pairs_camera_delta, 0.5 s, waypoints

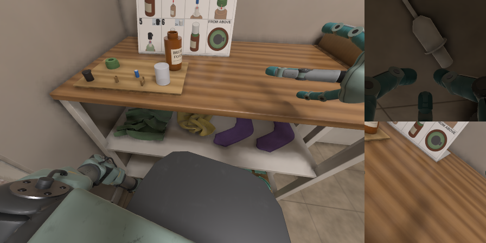R 267 -121 300, -31 -47 83, 95 -20 24, 142, tips 0 -82 147, 71 41 147, -71 41 147. L -244 529 847, -14 76 63, 98 2 19, 24, tips 0 20 147, 17 -10 146, -17 -10 147. Base. Head 20 47. Camera 1050, 0 -68 -73

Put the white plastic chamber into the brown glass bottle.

R: position x=-1 y=+0 z=+0 rotation rx=+0.1 ry=+0.0 rz=+0.0 | L: position x=+16 y=+1 z=+1 rotation rx=-0.1 ry=-2.0 rz=-4.2 grip=+1 index index_x=+0 index_y=+0 index_z=+0 middle middle_x=+0 middle_y=+0 middle_z=+0 | base forward=+0 left=+0 turn_left=+0.0
